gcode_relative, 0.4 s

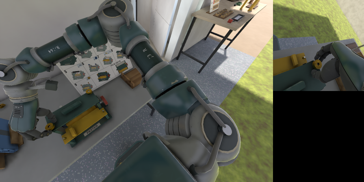R 394 158 155, 0 0 -100, -69 73 0, 28, tips 15 25 124, 24 68 125, 7 69 126, -10 42 57, -22 42 51. Base. Head -39 57. Camera 107 -46 548, 42 -35 -84, -63 -77 0

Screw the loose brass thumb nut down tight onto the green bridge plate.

G91 G1 X-0.3 Y0.3 Z-0.1 A-0.1 B0.3 C46.4 S30.1
M100 (index) 0.0 1.9 0.0
M100 (ring) 0.1 -0.6 4.5
M100 (little) 0.6 -2.0 5.0
